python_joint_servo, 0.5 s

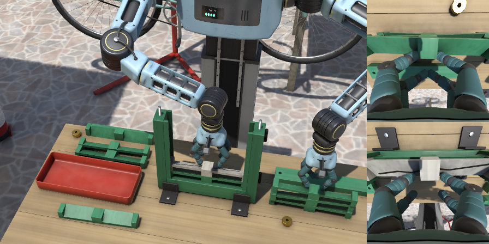R joints 72 14 -100 90 -108 77 -10, 412 10 882, 0 0 -100, -1 -100 0, 42, tips 19 -29 131, 19 29 131, -19 28 131, -19 -29 131. L joints 66 68 -98 106 -111 62 -48, 414 322 850, 5 0 -100, -2 -100 -1, 25, tips 18 20 130, 19 -21 131, -19 -5 126, -19 5 126. Torso joints 781. Base. Camera 1393 150 1987, -70 -16 -69, -21 98 -2
right.servo_j([1.262, 0.244, -1.737, 1.567, -1.882, 1.337, -0.177])
right.gripper.move(0.042)
right.move_thumb(0.019, -0.029, 0.131)
right.move_index(0.019, 0.029, 0.131)
right.move_middle(-0.019, 0.028, 0.131)
right.move_ring(-0.019, -0.029, 0.131)
left.servo_j([1.148, 1.195, -1.706, 1.848, -1.932, 1.082, -0.832])
left.gripper.move(0.025)
left.move_thumb(0.018, 0.020, 0.130)
left.move_index(0.019, -0.021, 0.131)
left.move_middle(-0.019, -0.005, 0.126)
left.move_ring(-0.019, 0.005, 0.126)
torso.move(0.781)
base.move(0.000, 0.000, 0.000)

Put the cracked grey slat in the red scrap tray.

right.servo_j([1.263, 0.253, -1.737, 1.577, -1.882, 1.337, -0.177])
left.servo_j([1.148, 1.192, -1.706, 1.848, -1.933, 1.084, -0.829])
left.gripper.move(0.010)
left.move_thumb(0.019, -0.002, 0.121)
left.move_index(0.018, 0.014, 0.112)
left.move_middle(-0.019, 0.011, 0.116)
left.move_ring(-0.019, -0.011, 0.116)
